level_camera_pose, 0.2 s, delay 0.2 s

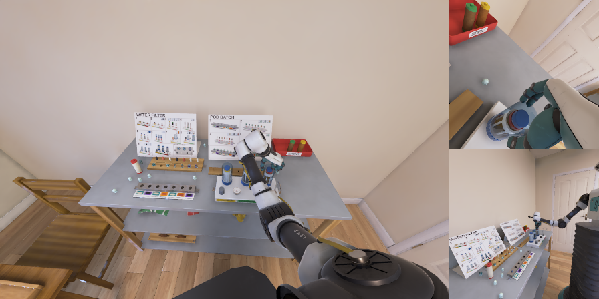R 232 570 525, -1 100 0, 100 1 6, 61, tips 15 9 125, 24 84 125, 6 85 126, -10 40 66, -21 39 59. Base. Head -22 40. Camera 723, 0 65 76, 100 0 0
R558642381499600500600501506061t500500500i500500500m500500500r500500500l500500500 B500500500 E500500

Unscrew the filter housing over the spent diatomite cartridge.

R558642381500600500600500503061r500500499
